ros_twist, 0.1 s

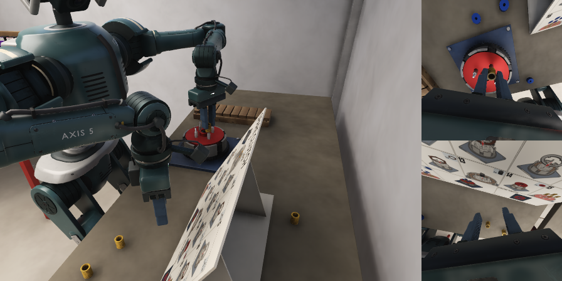R 386 -259 137, -1 -1 -100, 47 -88 0, 45. L 362 123 129, 1 -1 -100, -50 -87 0, 18. Base. Camera 607 -600 531, -27 81 -52, 95 30 -3

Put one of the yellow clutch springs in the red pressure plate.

right_twist: {linear: {x: 0.000, y: 0.000, z: 0.000}, angular: {x: 0.00, y: 0.00, z: 0.00}}
right_gripper: {position: 0.045}
left_twist: {linear: {x: -0.001, y: 0.002, z: -0.022}, angular: {x: 0.00, y: 0.00, z: 0.00}}
left_gripper: {position: 0.000}
cmd_vel: {linear: {x: 0.000, y: 0.000}, angular: {z: 0.00}}
